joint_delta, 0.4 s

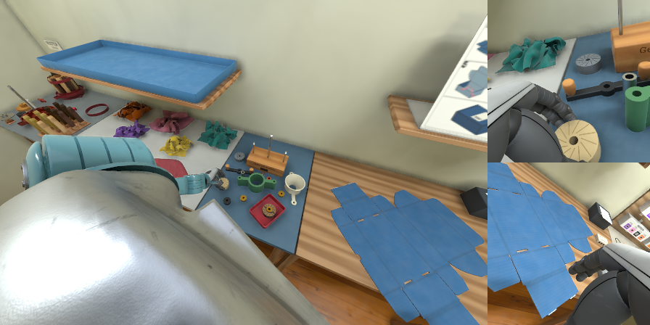R joints -13 42 9 116 36 -63 12, 385 -398 155, 0 0 -100, 100 0 0, 96, tips 15 -12 123, 21 106 124, 4 106 125. L joints -31 43 -4 100 -10 -33 107, 306 448 21, 34 -25 -91, -58 -81 0, 48, tips 15 -14 124, 24 -77 125, 6 -77 125. Torso joints 446. Base. Head 47 50. Camera 82 56 699, 44 47 -77, 73 -68 0

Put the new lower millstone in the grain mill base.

R500500499499500501500500 L458575531602561433508485t501478496i499511498m500512497 B500500500 E499500
